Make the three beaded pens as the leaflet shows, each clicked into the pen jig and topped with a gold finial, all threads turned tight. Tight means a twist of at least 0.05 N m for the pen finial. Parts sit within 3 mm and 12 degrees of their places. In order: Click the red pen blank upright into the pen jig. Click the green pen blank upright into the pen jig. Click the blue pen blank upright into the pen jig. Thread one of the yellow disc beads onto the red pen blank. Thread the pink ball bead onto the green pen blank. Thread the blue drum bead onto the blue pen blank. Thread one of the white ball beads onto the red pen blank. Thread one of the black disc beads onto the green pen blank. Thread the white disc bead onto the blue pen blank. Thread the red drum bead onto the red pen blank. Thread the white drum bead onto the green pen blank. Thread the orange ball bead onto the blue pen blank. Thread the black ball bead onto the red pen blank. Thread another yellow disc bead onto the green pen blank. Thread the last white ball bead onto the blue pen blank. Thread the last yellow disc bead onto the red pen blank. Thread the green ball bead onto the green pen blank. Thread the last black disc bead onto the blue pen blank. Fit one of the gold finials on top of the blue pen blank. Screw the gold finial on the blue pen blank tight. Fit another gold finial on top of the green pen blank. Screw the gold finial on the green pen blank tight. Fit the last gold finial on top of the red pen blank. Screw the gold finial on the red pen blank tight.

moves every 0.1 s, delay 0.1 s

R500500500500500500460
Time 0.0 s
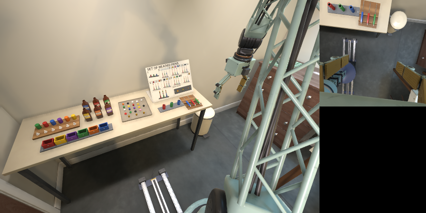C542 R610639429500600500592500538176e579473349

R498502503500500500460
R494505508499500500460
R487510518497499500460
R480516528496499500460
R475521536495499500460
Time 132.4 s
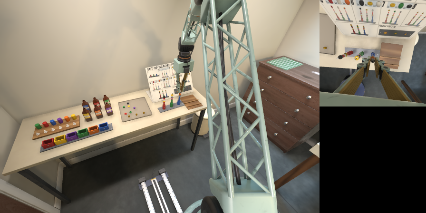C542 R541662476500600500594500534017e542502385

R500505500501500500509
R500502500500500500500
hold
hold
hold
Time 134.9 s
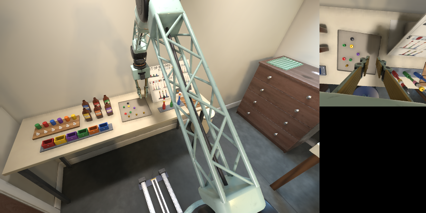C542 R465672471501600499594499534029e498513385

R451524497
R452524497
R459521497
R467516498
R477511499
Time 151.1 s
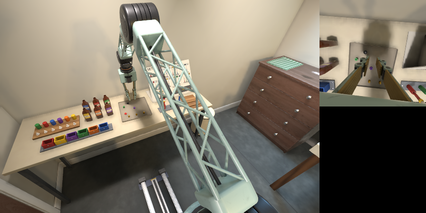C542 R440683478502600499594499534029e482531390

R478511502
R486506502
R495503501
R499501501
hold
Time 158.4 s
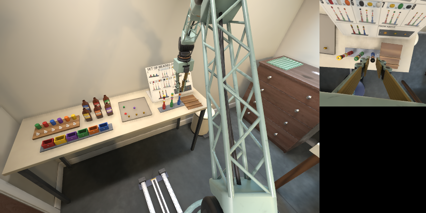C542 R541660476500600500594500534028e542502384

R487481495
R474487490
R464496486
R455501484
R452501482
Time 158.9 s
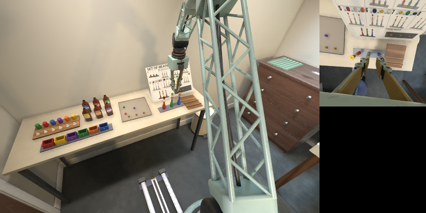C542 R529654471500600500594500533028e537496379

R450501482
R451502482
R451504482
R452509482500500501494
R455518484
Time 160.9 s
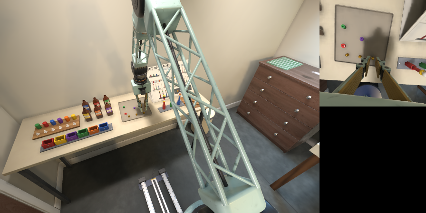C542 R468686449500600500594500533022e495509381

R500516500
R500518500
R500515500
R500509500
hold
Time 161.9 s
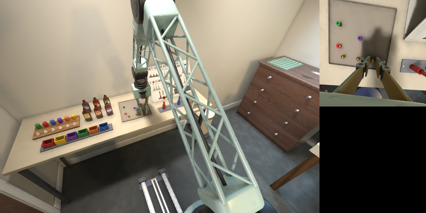C542 R468695449500600500594500533022e494514384

hold
hold
hold
R500500500500500500495
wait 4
R500493500
R501485500
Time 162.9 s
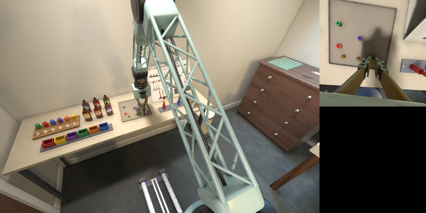C542 R469694449500600500594500533013e494514384

R507471502500499500500
R514462506499498500500
R525457509499496500500
R533459512499495500500
R536459513499495500500
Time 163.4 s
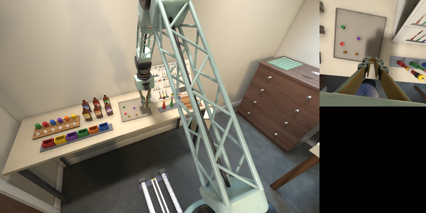C542 R476677452500600501593500538013e500504379

R537459514499495499500
R539462515499495499500
R542467517499495499500
R547477518499494499500
R551487519500494499500
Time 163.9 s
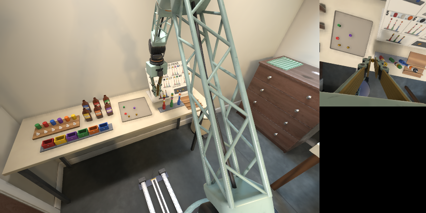C542 R497657460499600500589501546013e516493374

R554495520500495498500
R554499521500495498500
R553501520500495499500
R552501519501495499500
R546501517501496499500
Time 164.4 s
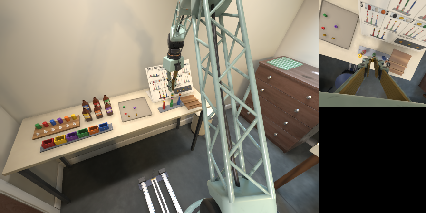C542 R526654470499600499583502555013e532496379

R538500514501497498500
R526501510501498498500
R516500506501498498500
R507501503
hold
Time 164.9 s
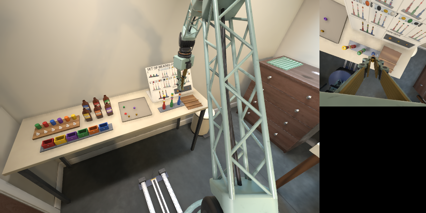C542 R541654476499600499581501559013e542499382

R499500500
hold
R500501500
R500505500
R500508499
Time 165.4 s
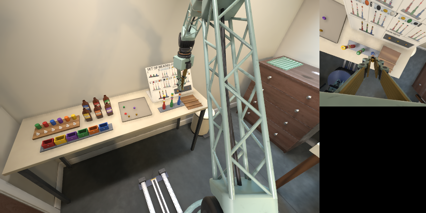C542 R541655476500600500580500560013e542499382

R500509499
R500508500
R500507501
R500505500501503500500
R500504499501515500500
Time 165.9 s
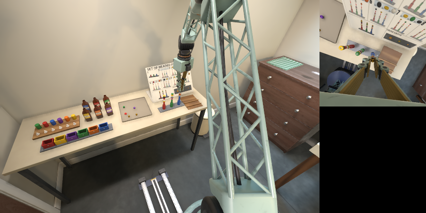C542 R541658476500600500581500559013e542501384

R500504499500529500500
R500504500500537501500
R500504500500540501500
R500504500500541500500
R500504500499541500500
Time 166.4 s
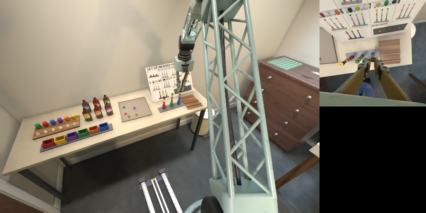C542 R541658476500600501600500504013e542500384

R500504500499542500500
R500504500500542500500
R499504500500542500500
R500504500500542500500
R500504500500541500500
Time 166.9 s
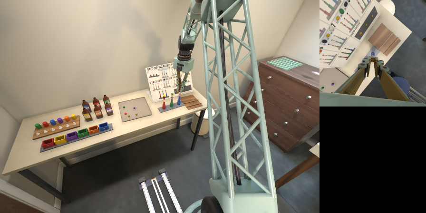C542 R541658476500600500574500433013e542500384

R500504500500541500500
R500504500500541500500
R500504500500542501500
R500504500500542501500
R500504500500541500500
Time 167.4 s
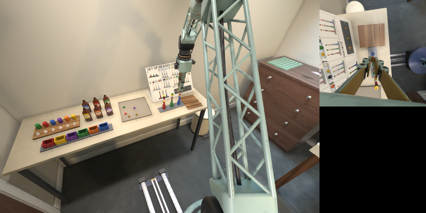C542 R541658476500600500506500400013e542500384

R500504500500541500500
R500504500500542500500
R500504500500542500500
R499504500500541500500
R500504500500541500500
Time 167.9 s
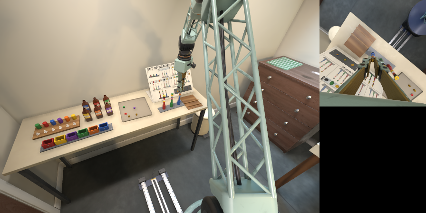C542 R541659476500600500435500424013e542500384

R500504500500540500500
R500504500500535500500
R500504500500528500500
R500504500500516500500
hold
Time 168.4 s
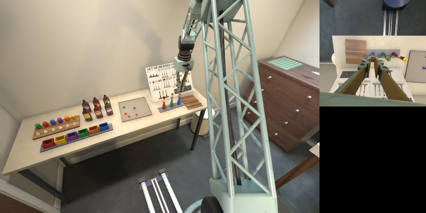C542 R541659476500600500403500476013e542500384

hold
R500500500
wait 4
R500500501500500500510
R500500501500500500509
R500500500
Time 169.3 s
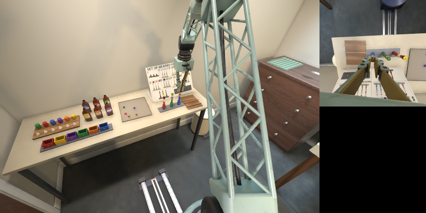C542 R541659476500600500403500477013e542500384

hold
R500500500500496500500
R500500500500481500500
R500500499500468500500
R500500499500461500500
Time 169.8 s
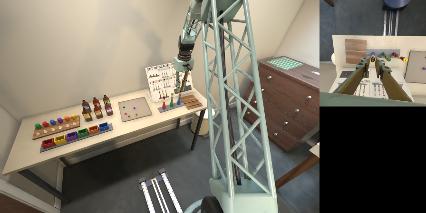C542 R541659476500600500406500466022e542500384

R500500500500459500500
R500500501500459500500
R500500500500460500500
R500500500500460500500
R500500500500460500500
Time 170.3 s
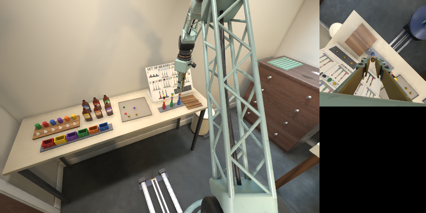C542 R541659476500600500455500411022e542500383

R500500500500460500500
R500500500500459500500
R500500500500459500500
R500500500500460500500
R500500500500460500500
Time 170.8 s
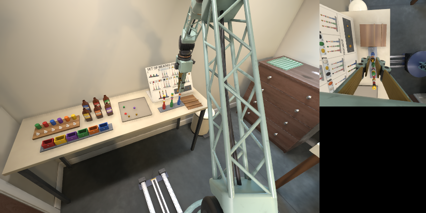C542 R541659476500600500529500404022e542500383

R500500500500460499500
R500500500500460499500
R499500500500459500500
R500500500500459500500
R500500500500460500500
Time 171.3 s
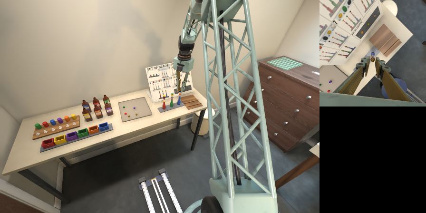C542 R541659476500600500587500451022e542500383

R500500500500460500500
R500500500500460500500
R500500500500460500500
R500500500500459500500
R500500500500459500500
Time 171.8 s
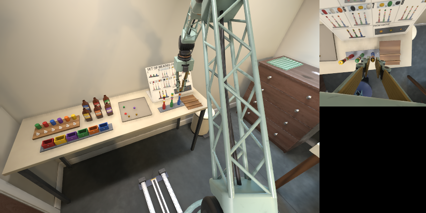C542 R541659476500600500597500525022e542500384

R500500500500460500500
R500500500500460500500
R500500500500460500500
R500500500500460500500
R500500500500460500500
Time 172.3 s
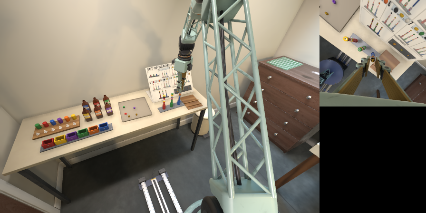C542 R541659476500600500553500585022e542500384

R500500500500459500500
R500500500500459500500
R500500500500460500500
R500500500500460500500
R500500500500460500500
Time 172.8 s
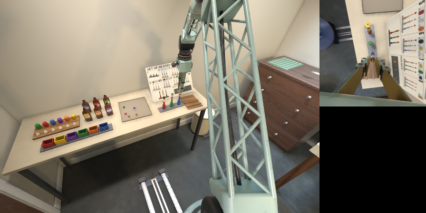C542 R541658476500600500479500598022e542501384

R500500500500460500500
R500500500500459500500
R500500500501459500500
R500500500501461500500
R500500499500466500500
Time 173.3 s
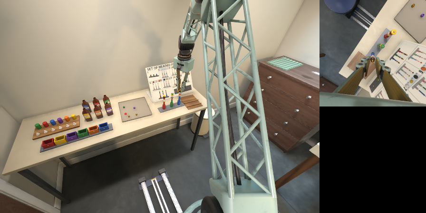C542 R541659476500600500417500556022e542500384

R500500500500473500486
R500500500500485500500
hold
hold
hold
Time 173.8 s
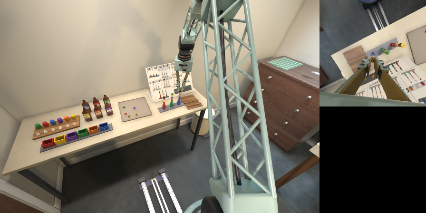C542 R541659476500600500402500519013e542500383

R500502501500500500495
R500504501500504500500
R500504500500518500500
R500504500500532500500
R500504500500539500500
